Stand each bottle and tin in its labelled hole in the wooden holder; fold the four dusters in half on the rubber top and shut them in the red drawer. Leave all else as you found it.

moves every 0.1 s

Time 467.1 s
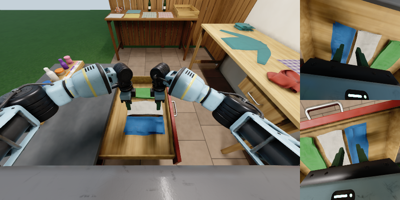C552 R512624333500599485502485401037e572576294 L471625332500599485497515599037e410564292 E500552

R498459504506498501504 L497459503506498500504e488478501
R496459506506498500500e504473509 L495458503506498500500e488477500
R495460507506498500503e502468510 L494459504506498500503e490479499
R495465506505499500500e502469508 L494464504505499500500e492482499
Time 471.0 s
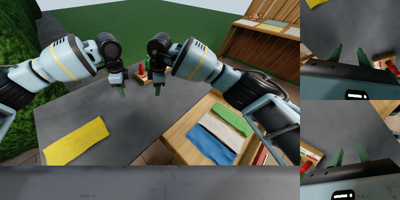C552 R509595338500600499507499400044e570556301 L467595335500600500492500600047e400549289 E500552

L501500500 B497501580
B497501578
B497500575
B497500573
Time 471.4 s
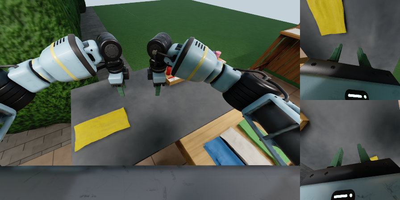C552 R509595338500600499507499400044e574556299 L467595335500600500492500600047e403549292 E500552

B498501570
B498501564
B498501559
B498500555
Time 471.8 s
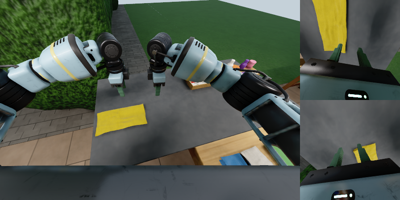C552 R509595338500600499507499400044e572556301 L467595335500600500492501600047e401549290 E500552

B498500550
B499501544
B499501538
B499500531
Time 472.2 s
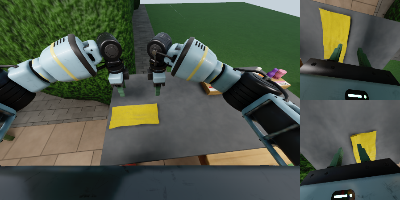C552 R509595338500600499507499400044e574556299 L467595335500600500492500600047e403549292 E500552

B499500525
B499500518
B500500512
hold
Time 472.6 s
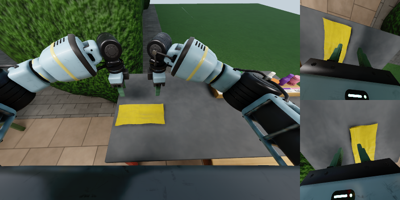C552 R509595338500600500507500400044e574556299 L467595335500600500492500600047e403549292 E500552

hold
hold
hold
hold
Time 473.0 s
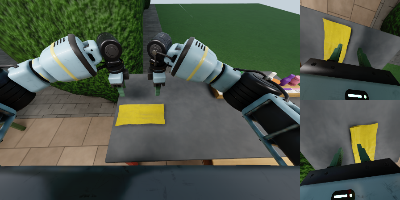C552 R509595338500600500507500400044e574556299 L467595335500600500492501600047e403549292 E500552

hold
R500505499 L500505499
R500511497499500500500 L500511498499500500500
R500518496498501500500 L500518497498501500500
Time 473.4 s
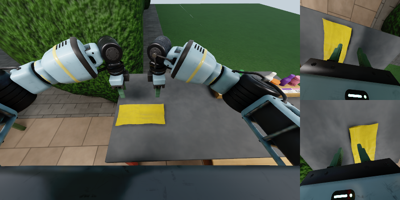C552 R509598337500600499507499400044e574558299 L467597334500600499492501600047e403550292 E500552

R499522495497501500500 L500524496497501500500
R499526494497501500500 L499528495497501500500
R500528493497501500500 L499529495498501500500
R500530494 L499530496498501500500
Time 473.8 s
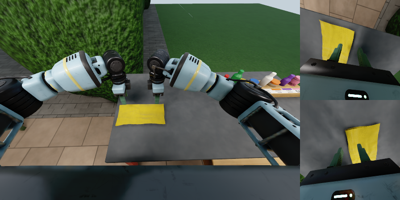C552 R509609335500600494506494400044e574564298 L467609332500600495494505600047e403557291 E500552

R500529496499500500500 L500530496
R500525498499500500500 L500526498499500500500
R500521499 L500521499
R499516499 L500516500e501504499
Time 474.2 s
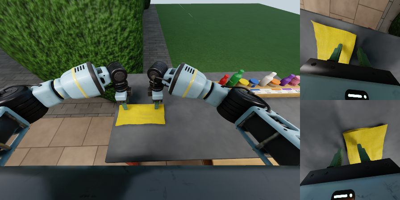C552 R509621334500600493505493400044e574569296 L467622331500600493495507600047e403562290 E500552

R500512499 L500512500
R500506500
L500502500
L500500500
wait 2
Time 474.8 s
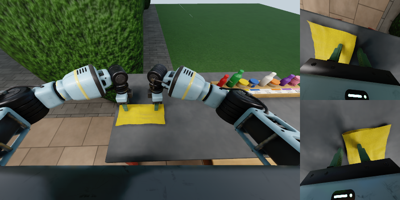C552 R508624333500600493505493400044e573571296 L466624331500600493495507600047e404563290 E500552

R500501500 L500501500
R500502500 L500502500
R500503500 L500503500
R500503500 L500503500
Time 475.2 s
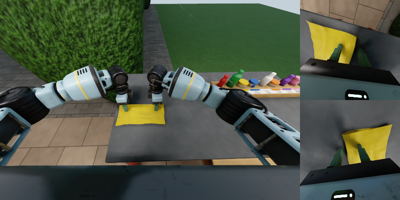C552 R508624333500600493505493400044e573571295 L466625331500600493495507600047e404564290 E500552

L500503500
R500503499 L500503500
L500504500
hold
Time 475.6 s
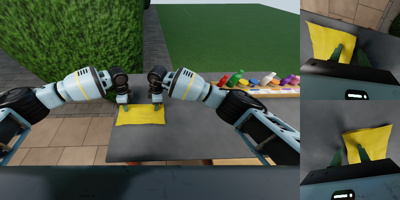C552 R508625334500600494505494400045e573571296 L466626332500600494495506600047e404564290 E500552

hold
R500503499499500499492 L500503499499500500490
R500503498 L500502498
R500502496499500500491 L500502497499500499482
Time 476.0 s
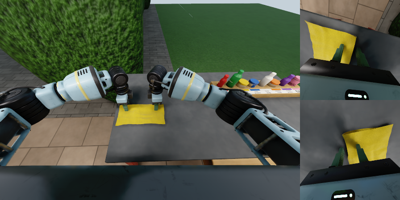C552 R508625333500600494505494400032e573571295 L466626331500600494495506600032e404564290 E500552

R501502495 L501502496
R501502495499500500491 L500502496499500500491
R501502496 L500502495
R500501497499500500490 L500501496499500500490
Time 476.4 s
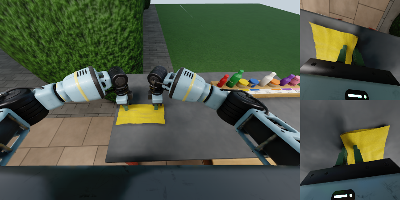C552 R509625332500600494505494400015e574572295 L467626330500600493495507600015e403564289 E500552

R500502496 L500502497
R500502498499500499494 L500502498500500500494
R500502498499499499494 L500502498500500500494
R500502498
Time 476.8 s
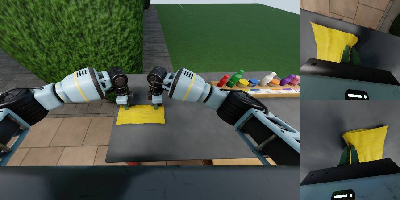C552 R509625332501600493505493400008e574572295 L467625329500600494495506600007e403564289 E500552

R500502498500500500500
hold
L499502498
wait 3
R500501499
hold
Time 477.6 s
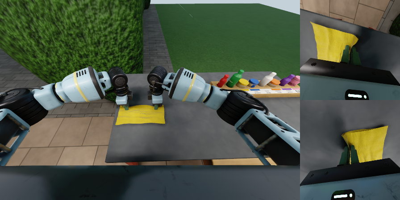C552 R509625331500600493505493400007e574572295 L467625329501600494495506600007e402564289 E500552

R500502499
hold
hold
hold
R500502499
hold
hold
L500503499
hold
L499502499
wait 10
L500503499
hold
L499502499
hold
hold
hold
hold
hold
L500503499
hold
L499502499
hold
hold
hold
hold
hold
hold
L500503499
hold
hold
hold
R500497498 L499497498
R500490497 L499490497
